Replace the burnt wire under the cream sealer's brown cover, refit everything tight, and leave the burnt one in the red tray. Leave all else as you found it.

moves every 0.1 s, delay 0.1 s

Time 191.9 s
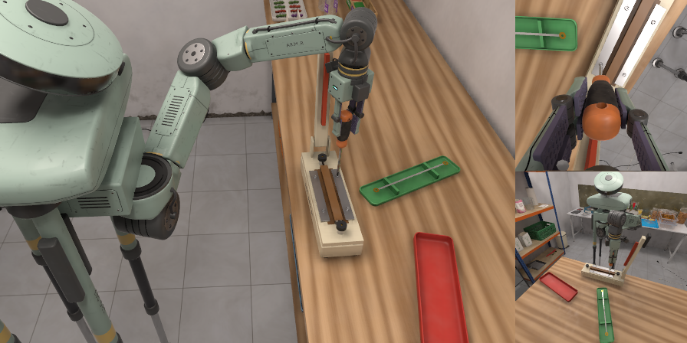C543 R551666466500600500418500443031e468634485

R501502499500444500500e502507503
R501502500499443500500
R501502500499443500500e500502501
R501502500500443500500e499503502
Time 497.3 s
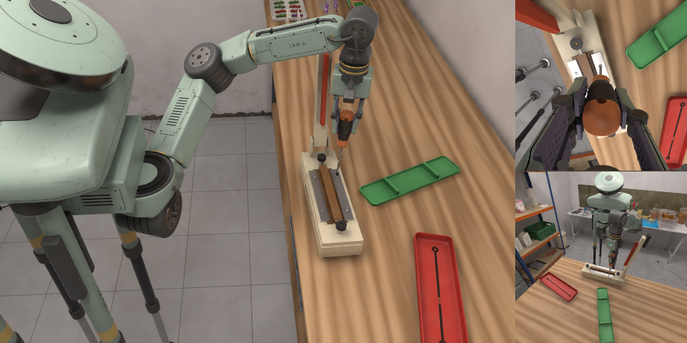C543 R551665467500600500594500465031e471638488

R502502498500557499500e503506501
R501502498500558499500e502501500
R501502498500557499500e501503501
R501502497500558499500e499500501
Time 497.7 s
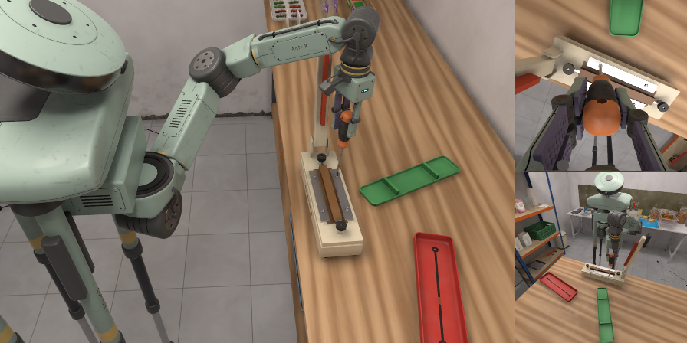C543 R552665466499600500526500403031e473642488

R500502497500558499500e502502501
R500502497500557499500e498500501
R499502498499557500500e499504502
R499502499499557500500e496502502
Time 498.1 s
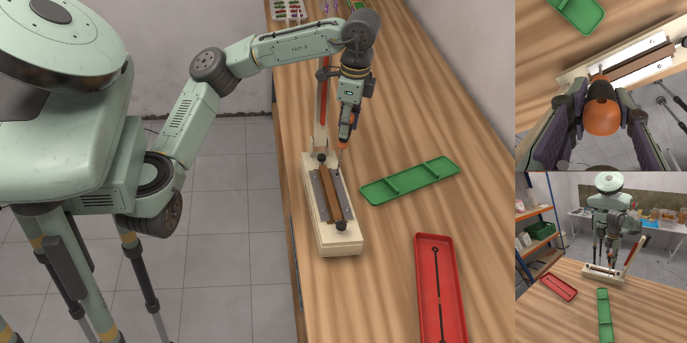C543 R552665465499600501453500412031e473642488

R498502499499557500500e497502502
R498502499499556500500e495501502
R498502499499557500500e497501502
R498502500499557500500e496499501
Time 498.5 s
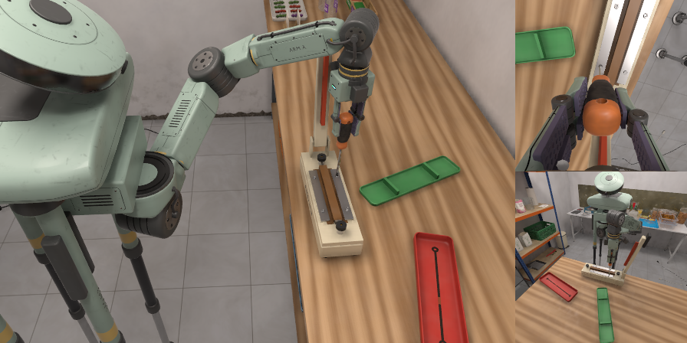C543 R551665465500600501403500477031e472642489

R498502500499558500500e497502502
R498502501499558500500e496501502
R498502502499558500500e498502502
R499502502499558500500e499503502
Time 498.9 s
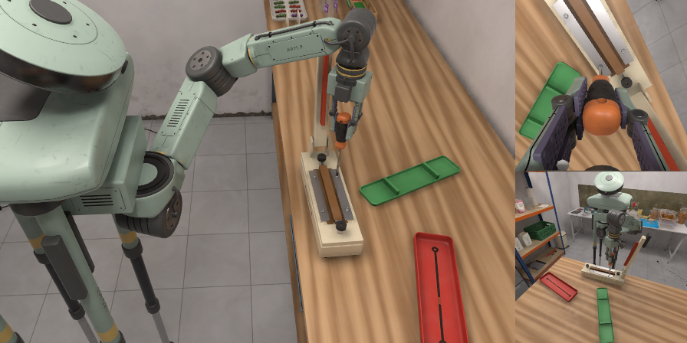C543 R550665465500600501419500559031e471641489

R500502502499553501500e499501501
R500502501499534501500
hold
hold
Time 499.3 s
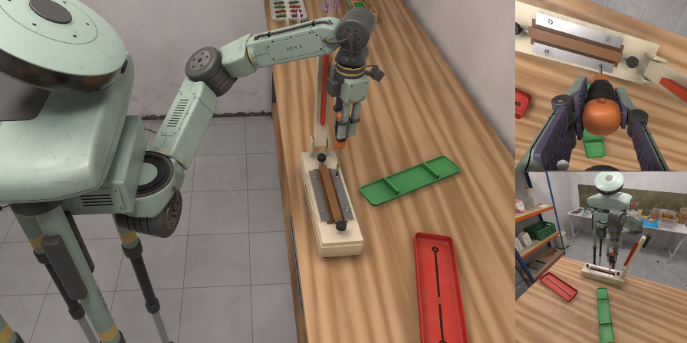C543 R549665466500600501468500595031e471642490

hold
R500498500
R500494499499497500500
R500493498499477500500e497489495
R500496498500455500500e494482493
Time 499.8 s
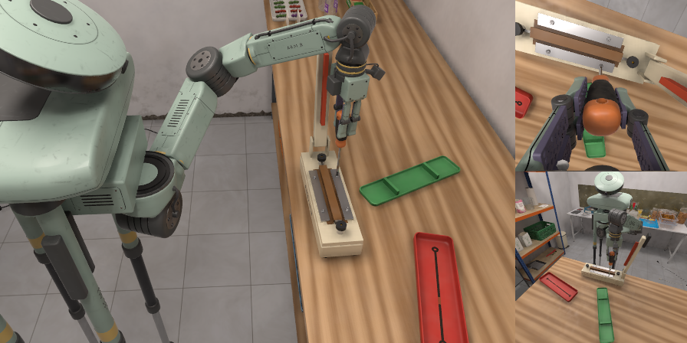C543 R550664465500600499463501593031e471642489

R501499498501445500500e492481493
R502500498500444500500e497490496
R502500498500443500500
R502500499500443500500e502500499
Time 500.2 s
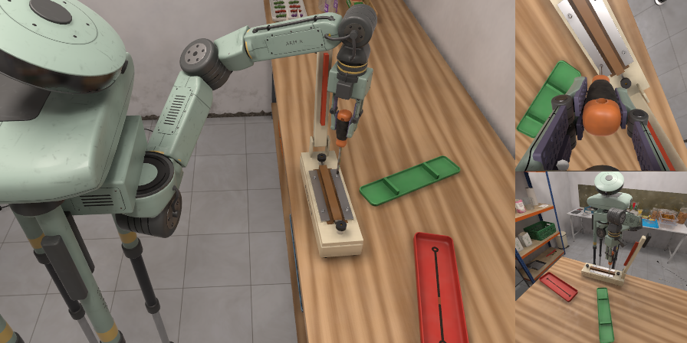C543 R550664465500600500404500526031e469635486

R502499499500443500500
R503499500500444500500e503500499
R503499501500444500500
R503500501500443500500e502501499
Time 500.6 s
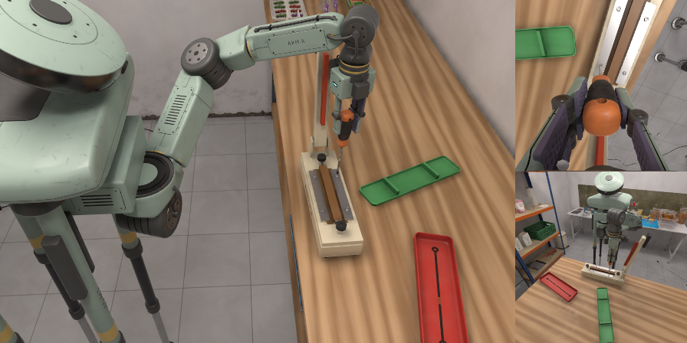C543 R551663464500600500411500454031e469635486

R502500501500443500500
R502500501500443500500e501501500
R501499502500443500500
R501500503500444500500e500501501
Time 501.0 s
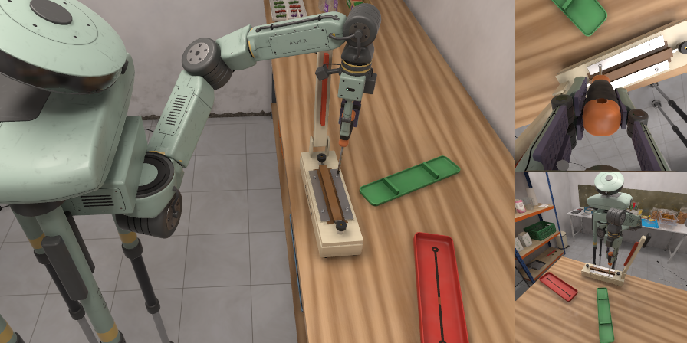C543 R552663465500600500478500402031e470634485

R500500503500444500500
R500500503500444500500e499501501
R499500503500443500500e499501501
R499500502500444500500e500504502
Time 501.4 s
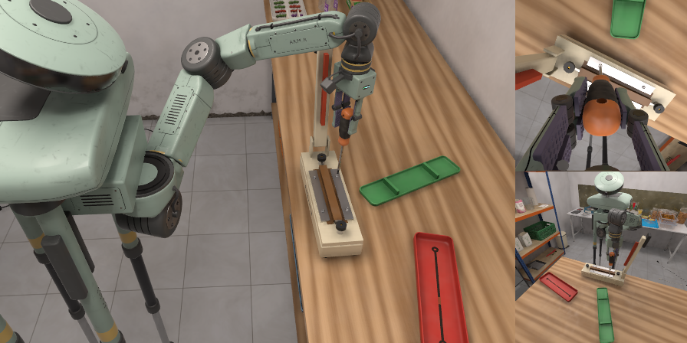C543 R552663466500600500559500419031e470634486

R498500502500444500500
R498500501500443500500e499503502
R497499501500443500500e500505503
R498501501500447500500e499504502
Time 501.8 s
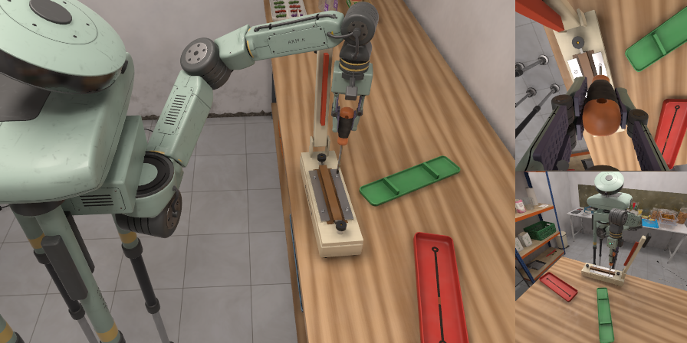C543 R551663467500600500600500503031e469635487

R498504500500468500500
R499508500500492500500
R501506500500520500500
R502502500500540500500e506508503
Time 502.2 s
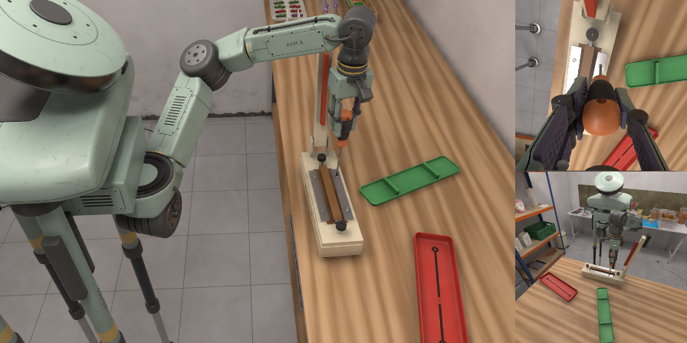C543 R551665467500600500597500525031e469636487

R503502499500551500500e506508502
R503502499500552500500
R503502499500553500500e509514503
R502502499500553500500e504506502
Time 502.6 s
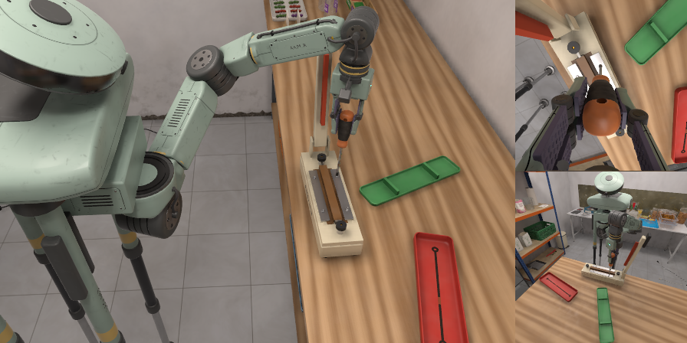C543 R552665467500600500588501453031e472640488

R501501498500552499500e500501501
R501501498500552499500e503504501
R501501497500552500500e500501500
R501501497500552500500e500500500
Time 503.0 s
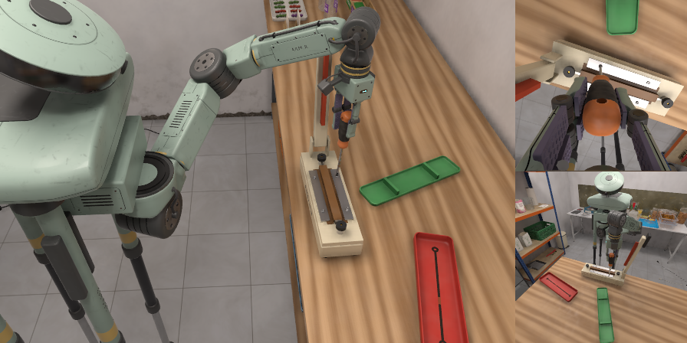C543 R552665466499600500520500402031e474642488

R500501498499552499500e498500501
R499501498499553500500e498500501
R499501498499552500500e499502501
R499501498500550500500e498499500
